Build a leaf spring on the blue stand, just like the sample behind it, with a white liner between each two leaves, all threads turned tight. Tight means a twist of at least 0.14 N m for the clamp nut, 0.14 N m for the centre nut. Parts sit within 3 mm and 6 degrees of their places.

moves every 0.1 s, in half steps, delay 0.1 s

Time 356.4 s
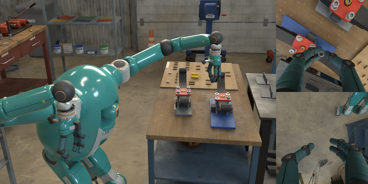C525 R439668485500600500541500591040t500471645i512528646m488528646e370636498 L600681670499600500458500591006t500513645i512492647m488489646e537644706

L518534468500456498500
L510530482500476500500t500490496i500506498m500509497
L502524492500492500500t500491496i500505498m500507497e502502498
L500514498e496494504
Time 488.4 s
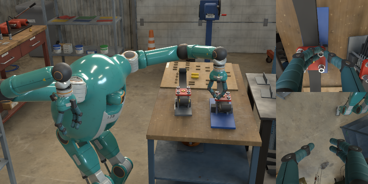C525 R429668528500600500553500585040t500471645i512528646m488528646e362636549 L600694649500600500406501534006t500512645i512491647m488487646e564652712

L501500504500600502500
L501500504500562502500
L500500502500522500500
hold
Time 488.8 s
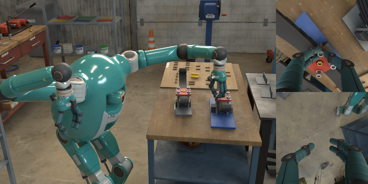C525 R429668528500600500553500585040t500471645i512528646m488528646e362635550 L601694649500600500440500580006t500512645i512491647m488487646e564653712

L500500502500500500500t500488495i500510496m500509497
Lt500490496i500508496m500507497
Lt500492497i500507497m500506498
L500500502500498500500t500497499i500502499m500502499
L500500500500496500500t500501500i500499500m500499500
Lt500502500i500498500m500498500
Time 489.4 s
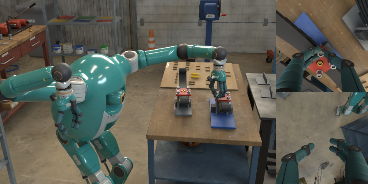C525 R429668528500600500553500585040t500471645i512528646m488528646e362635550 L601694650500600500440500580007t500512645i512491647m488486646e564653712

Lt500503500i500497500m500498500
Lt500504500i500496500m500497500
L500500500500492500500t500505500i500491500m500495500
L500500500500452500500i500491500m500494500
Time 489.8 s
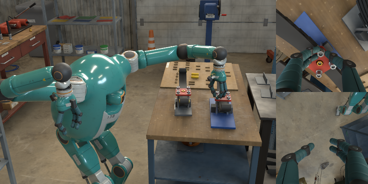C525 R429668528500600500553500585040t500471645i512528646m488528646e362635550 L601694650500600500439500579015t500516645i512487647m488483646e564653712

L500500500500408500500m500498500
L500500498500386500500t500501500i500498500m500501500
L499500496500382500500t500501500i500501500
L499500496500384500500m500502500
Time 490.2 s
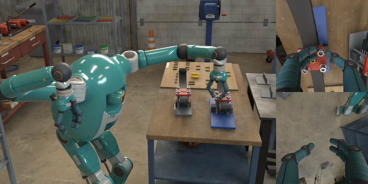C525 R429668528500600500553500585040t500471645i512528646m488528646e362635550 L600694649500600500403500523023t500519645i512480647m488480646e564653712

L500500498500384500500
L500500498500384500500
L502500498500382500500e500490498
L502500498502382500500
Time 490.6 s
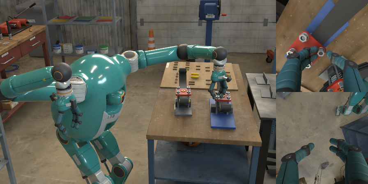C525 R429668528500600500553500585040t500471645i512528646m488528646e362635550 L600694649500600500420500440022t500520645i512481647m488481646e564653711

L502498500502384500500
L502500500500384498500
L502500500500384498500
L502500500500382500500
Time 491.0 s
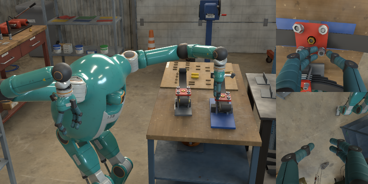C525 R429668528500600500553500585040t500471645i512528646m488528646e362635550 L601694649500600500496500400022t500520645i512481647m488481646e564651711

L502500500500382500500
L502500502500384500500
L502500502500384500500
L500500502500382500500
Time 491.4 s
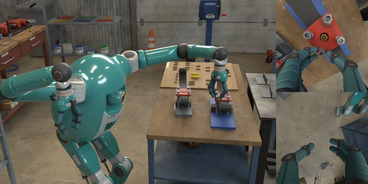C525 R429668528500600500553500585040t500471645i512528646m488528646e362635550 L601694649500600500574500433022t500520645i512481647m488481646e564652711

L500500502500382500500
L500500502500382500500
L500500502502384500500e498494502
L500500502502384500500
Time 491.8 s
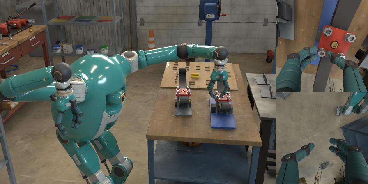C525 R429668528500600500553500585040t500471645i512528646m488528646e362635550 L601694649500600500599500515022t500520645i512481647m488481646e564652711

L498500502500382500500
L498500502500382500500
L498500502500392500500
L498500500500432500500
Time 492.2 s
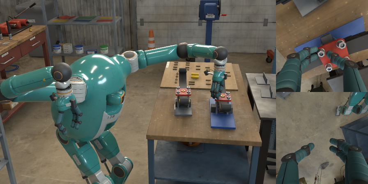C525 R429668528500600500553500585040t500471645i512528646m488528646e362636549 L601694650500600500552500585022t500520645i512481647m488481646e563651712

L500500500500476500500
L500502500500496500500
hold
hold
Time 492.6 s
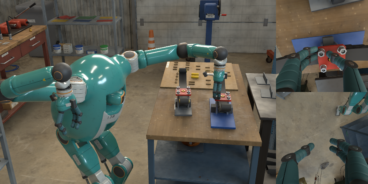C525 R429668528500600500553500585040t500471645i512528646m488528646e362636549 L601694650500600500534500594022t500520645i512481647m488481646e563651712

hold
L500498500500506500500t500495500i500505500m500504500
L500500500500510500500
L500500500500508500500i500505500m500504500
Lt500495500i500505500m500505500
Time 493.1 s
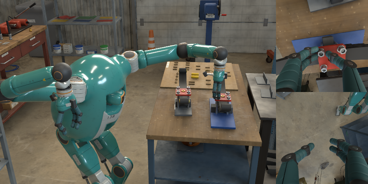C525 R429668528500600500553500585040t500471645i512528646m488528646e362636549 L601694650500600500537500593016t500516645i512484647m488484646e563651712

Li500505500m500499500
Lt500501500i500505500m500499500
Lt500501500i500506500
L500500500500508500500i500506500
